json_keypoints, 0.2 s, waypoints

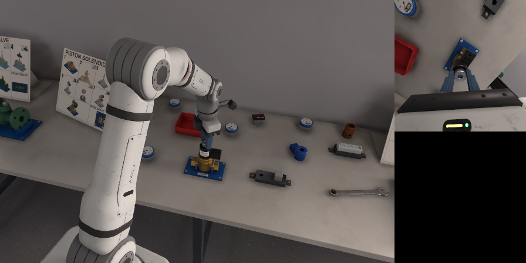R 568 -32 146, 0 0 -100, -68 -73 0, 29. Base. Camera -113 -298 849, 68 30 -67, 41 -91 1
{"arm": {"points": [567.8, -32.6, 265.9, 584.6, -14.6, 146.0, 551.5, -50.0, 145.8]}, "base": [0.0, 0.0, 0.000]}

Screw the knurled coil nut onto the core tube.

{"arm": {"points": [567.7, -32.4, 262.3, 574.7, -24.8, 142.4, 561.1, -39.4, 142.3]}, "base": [0.2, 0.0, 0.000]}
